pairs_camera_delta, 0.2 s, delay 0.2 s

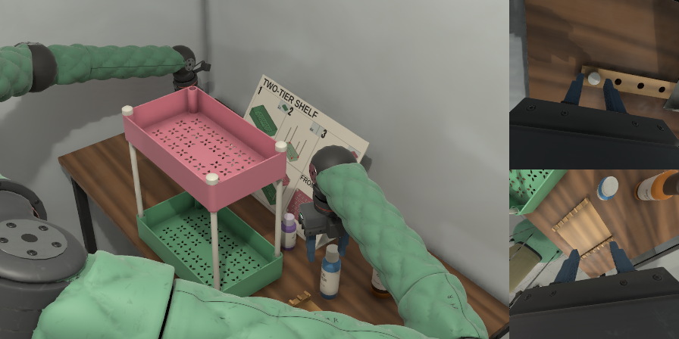R 144 166 1335, 0 80 60, 97 -15 20, 55. L -178 -167 2056, 17 71 68, 58 49 -65, 36. Base. Camera 1879, 0 -80 -60

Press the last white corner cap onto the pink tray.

R: position x=+0 y=+0 z=+0 | L: position x=+0 y=+6 z=+4 rotation rx=+0.1 ry=+0.0 rz=+0.0 | base forward=+0 left=+0 turn_left=+0.0
